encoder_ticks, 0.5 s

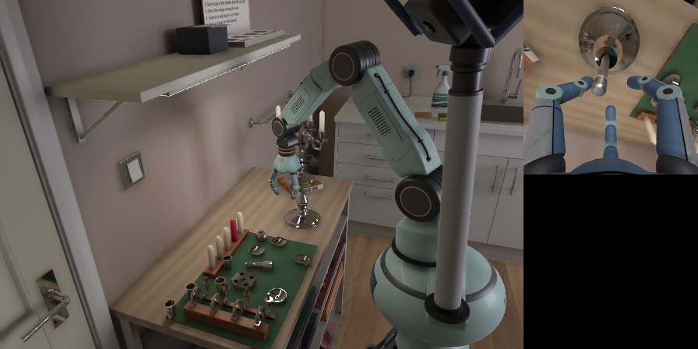R joints 26 28 105 2 43 -107, 434 -219 125, 0 -2 -100, 18 98 -2, 55, tips 0 -36 146, 31 18 146, -30 18 146. Torso joints 309. Base. Camera 34 921 775, 36 -83 -43, -92 -38 -4
2344,2363,3238,2071,2535,831,55,0,-36,146,31,18,146,-30,18,146,309,0,0,2048

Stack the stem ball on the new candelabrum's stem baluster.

2228,2370,3272,2092,2494,896,56,0,-36,146,31,18,146,-31,18,146,309,0,0,2048
